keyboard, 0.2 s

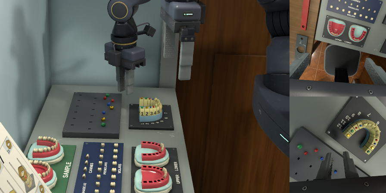R -33 505 1204, 5 100 1, 71 -3 -71, 21. L 72 306 867, 0 100 0, -19 0 98, 110. Base. Camera 580, 2 40 92, 100 -4 0

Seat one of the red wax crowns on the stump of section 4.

R> a16 f3 w23 k1 q16 x3
